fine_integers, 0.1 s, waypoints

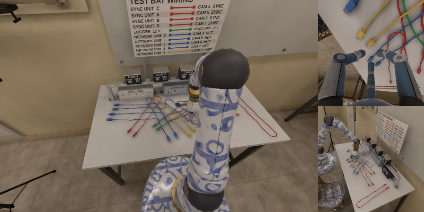R 413 -123 895, -18 -12 -98, 72 -69 -5, 31, tips 0 -24 147, 20 12 147, -20 12 147. Base. Head -8 50. Camera 17 140 1524, 64 -9 -77, -14 -99 0
41256,-12294,89463,28312,12264,-3356,3135,0,-2377,14655,2047,1168,14689,-2046,1193,14689,0,0,0,-1397,8719

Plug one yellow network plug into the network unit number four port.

41571,-11850,87754,28549,11594,-3289,3142,0,-2372,14659,2078,1178,14699,-2074,1220,14701,0,0,0,-1461,8723
